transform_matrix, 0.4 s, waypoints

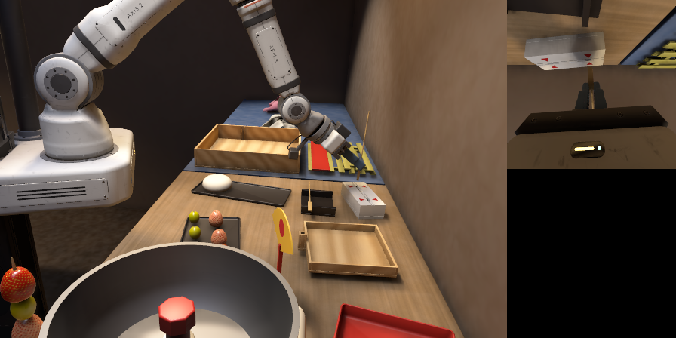R 717 -105 98, 77 -14 -63, 18 98 0, 8. Camera 222 -904 411, 25 90 -35, 97 -26 3
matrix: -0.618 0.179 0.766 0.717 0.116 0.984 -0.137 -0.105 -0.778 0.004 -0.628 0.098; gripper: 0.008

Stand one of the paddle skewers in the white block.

matrix: -0.622 0.179 0.762 0.718 0.111 0.984 -0.141 -0.105 -0.775 -0.003 -0.632 0.084; gripper: 0.000
